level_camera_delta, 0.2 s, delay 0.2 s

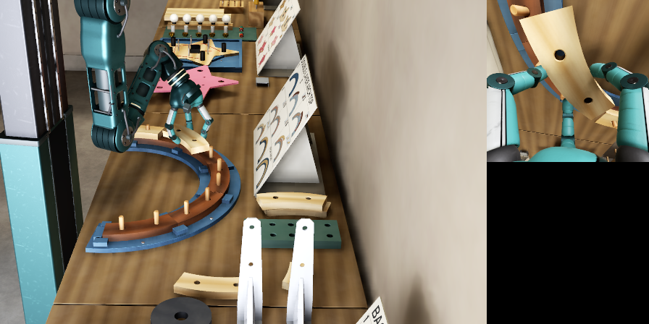R -134 835 1822, 10 99 4, -91 7 40, 63, tips 0 -39 152, 37 22 153, -33 19 152. Base. Camera 1788, 1 45 89, 100 -2 0

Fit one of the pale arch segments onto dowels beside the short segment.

R483505593495470510485t500506499i487492497m509501498 B500500500
